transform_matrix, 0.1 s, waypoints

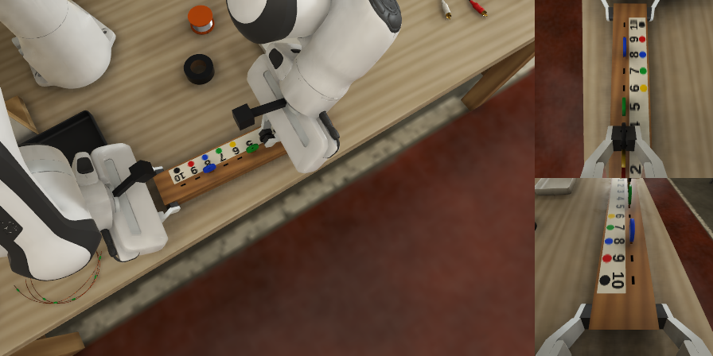R 425 -381 25, 19 80 -57, 97 -23 0, 60. L 481 -182 77, -13 -57 -81, -98 22 0, 4. Camera 691 -333 687, -24 16 -96, 63 77 -3
right matrix: 0.129 0.974 0.185 0.425 0.557 -0.226 0.799 -0.381 0.820 0.001 -0.572 0.025; gripper: 0.060
left matrix: -0.178 -0.976 -0.127 0.481 -0.791 0.218 -0.571 -0.182 0.585 -0.001 -0.811 0.077; gripper: 0.004

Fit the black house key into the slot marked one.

right matrix: 0.123 0.975 0.184 0.425 0.561 -0.221 0.798 -0.381 0.819 0.005 -0.574 0.025; gripper: 0.050
left matrix: -0.188 -0.973 -0.132 0.487 -0.791 0.230 -0.567 -0.174 0.582 -0.002 -0.813 0.127; gripper: 0.000
